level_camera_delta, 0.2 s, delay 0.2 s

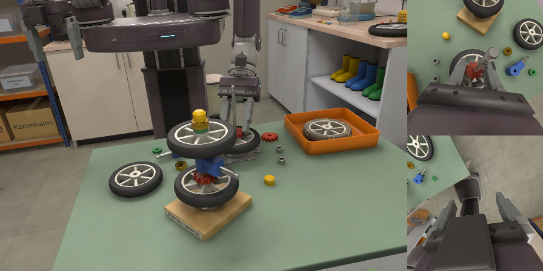R -367 133 763, 0 100 0, -99 0 13, 94. L 46 319 663, -22 76 -61, -94 1 35, 43. Camera 394, -4 45 89, 100 9 0

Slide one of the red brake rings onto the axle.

R500500500 L500498500500500500510
